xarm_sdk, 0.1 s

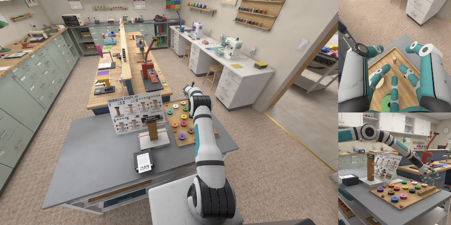R 879 -318 107, 53 -45 -72, -82 -8 -56, 62, tips 0 -53 147, 50 -17 147, 11 15 147, -26 36 147, -18 -6 147. Base. Camera 21 163 844, 67 -20 -71, -28 -96 0
arm.set_servo_cartesian([879.0, -318.1, 107.2, -142.0, -24.2, -102.2])
arm.set_gripper_position(331)
arm.move_thumb(0.0, -53.1, 146.9)
arm.move_index(50.3, -16.6, 146.6)
arm.move_middle(11.2, 15.1, 146.7)
arm.move_ring(-26.1, 36.1, 146.8)
arm.move_little(-17.6, -6.1, 147.2)
base.move(0.0, 0.0, 0.0)

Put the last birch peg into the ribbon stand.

arm.set_servo_cartesian([889.5, -326.2, 92.8, -141.9, -24.2, -102.2])
arm.set_gripper_position(330)
arm.move_thumb(0.0, -53.4, 147.1)
arm.move_index(50.6, -16.6, 146.6)
arm.move_middle(11.2, 15.2, 146.7)
arm.move_ring(-25.9, 35.9, 146.7)
arm.move_little(-18.0, -6.0, 147.3)
base.move(0.1, 0.0, 0.0)
